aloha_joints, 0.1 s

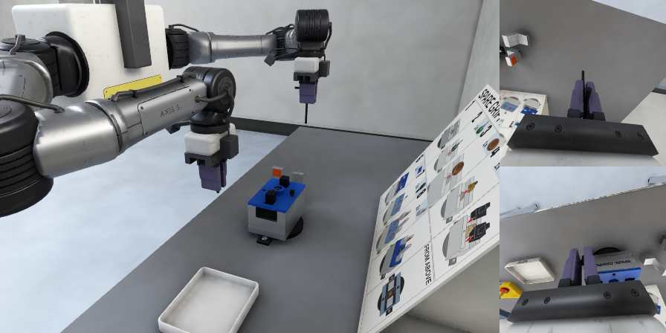R joints 81 47 -84 129 85 -94 84, 394 -168 100, 0 0 -100, 4 100 0, 8. L joints 87 46 -76 114 93 -102 68, 470 200 186, 0 0 -100, 0 100 0, 5. Torso joints 287. Base. Camera 701 -684 390, -38 83 -40, 91 41 -2
[1.526, 0.806, -1.327, 1.989, 1.626, -1.775, 1.188, 0.05, 1.422, 0.812, -1.471, 2.252, 1.482, -1.632, 1.468, 0.09, 0.287, 0.000, 0.000, 0.000]

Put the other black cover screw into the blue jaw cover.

[1.527, 0.806, -1.327, 1.989, 1.627, -1.775, 1.187, 0.00, 1.461, 0.744, -1.445, 2.166, 1.530, -1.663, 1.450, 0.00, 0.287, 0.000, 0.000, 0.000]
